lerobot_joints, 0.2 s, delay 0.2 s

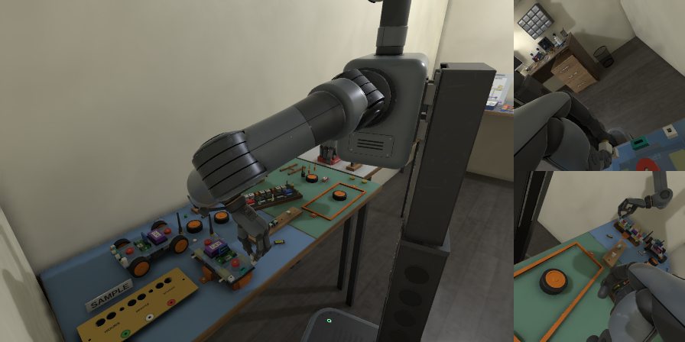R joints -41 54 19 127 93 -79 -80, 267 -369 122, 0 1 -100, 12 99 1, 31, tips 17 14 109, 27 79 110, 6 44 75, -13 40 67. L joints 40 75 -76 104 -86 87 33, 294 278 88, -1 -1 -100, 100 -4 -1, 6, tips 16 -35 123, 25 -60 125, 6 -55 123, -13 -42 59. Torso joints 788. Base. Camera -37 802 632, 46 -78 -42, -87 -49 -4
{"right_j1.pos": -41.2, "right_j2.pos": 53.5, "right_j3.pos": 19.0, "right_j4.pos": 127.1, "right_j5.pos": 93.3, "right_j6.pos": -78.7, "right_j7.pos": -80.1, "right_grip.pos": 33, "right_thumb_x.pos": 17.1, "right_thumb_y.pos": 13.7, "right_thumb_z.pos": 109.2, "right_index_x.pos": 26.9, "right_index_y.pos": 79.1, "right_index_z.pos": 110.1, "right_middle_x.pos": 5.6, "right_middle_y.pos": 44.0, "right_middle_z.pos": 74.8, "right_ring_x.pos": -13.1, "right_ring_y.pos": 40.2, "right_ring_z.pos": 66.7, "left_j1.pos": 40.3, "left_j2.pos": 74.6, "left_j3.pos": -76.1, "left_j4.pos": 103.6, "left_j5.pos": -85.8, "left_j6.pos": 86.9, "left_j7.pos": 32.6, "left_grip.pos": 6, "left_thumb_x.pos": 16.2, "left_thumb_y.pos": -35.0, "left_thumb_z.pos": 123.1, "left_index_x.pos": 24.7, "left_index_y.pos": -60.1, "left_index_z.pos": 125.3, "left_middle_x.pos": 5.6, "left_middle_y.pos": -55.2, "left_middle_z.pos": 122.6, "left_ring_x.pos": -13.4, "left_ring_y.pos": -41.7, "left_ring_z.pos": 58.7, "t1.pos": 788.3, "forward.pos": 0.0, "left.pos": 0.0, "turn_left.pos": 0.0}

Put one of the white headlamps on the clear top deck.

{"right_j1.pos": -41.2, "right_j2.pos": 53.5, "right_j3.pos": 19.0, "right_j4.pos": 127.2, "right_j5.pos": 93.3, "right_j6.pos": -78.7, "right_j7.pos": -80.1, "right_grip.pos": 33, "right_thumb_x.pos": 17.0, "right_thumb_y.pos": 13.2, "right_thumb_z.pos": 109.2, "right_index_x.pos": 27.0, "right_index_y.pos": 79.3, "right_index_z.pos": 110.9, "right_middle_x.pos": 5.6, "right_middle_y.pos": 44.0, "right_middle_z.pos": 74.9, "right_ring_x.pos": -13.2, "right_ring_y.pos": 40.2, "right_ring_z.pos": 66.7, "left_j1.pos": 39.8, "left_j2.pos": 73.9, "left_j3.pos": -76.4, "left_j4.pos": 103.2, "left_j5.pos": -86.4, "left_j6.pos": 86.3, "left_j7.pos": 32.8, "left_grip.pos": 0, "left_thumb_x.pos": 18.1, "left_thumb_y.pos": -41.6, "left_thumb_z.pos": 121.5, "left_index_x.pos": 23.7, "left_index_y.pos": -51.9, "left_index_z.pos": 122.9, "left_middle_x.pos": 5.6, "left_middle_y.pos": -55.8, "left_middle_z.pos": 122.6, "left_ring_x.pos": -13.5, "left_ring_y.pos": -42.8, "left_ring_z.pos": 56.9, "t1.pos": 788.3, "forward.pos": 0.0, "left.pos": 0.0, "turn_left.pos": 0.0}
